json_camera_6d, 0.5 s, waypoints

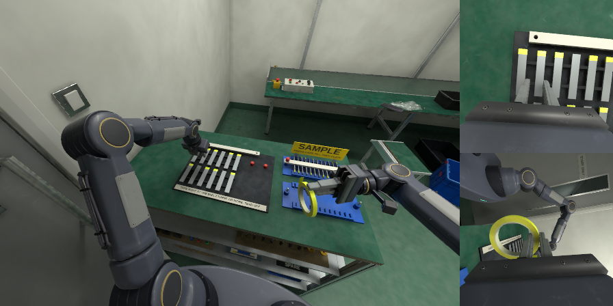R 227 101 471, -99 14 1, -11 -78 -62, 12. L -141 5 828, 9 44 89, 96 19 -19, 27. Base. Camera 636, 0 -72 -70
{"right": {"position": [0.227, 0.101, 0.471], "rotation": [0.079, 0.617, -0.783, -0.111, -0.775, -0.622], "gripper": 0.012}, "left": {"position": [-0.141, 0.005, 0.828], "rotation": [0.251, -0.878, 0.408, 0.964, 0.188, -0.189], "gripper": 0.027}, "base": [0.000, 0.000, 0.000]}

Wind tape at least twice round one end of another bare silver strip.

{"right": {"position": [0.228, 0.101, 0.471], "rotation": [0.078, 0.617, -0.783, -0.111, -0.776, -0.621], "gripper": 0.000}, "left": {"position": [-0.059, 0.077, 0.752], "rotation": [0.251, -0.874, 0.415, 0.964, 0.186, -0.191], "gripper": 0.027}, "base": [0.000, 0.000, 0.000]}
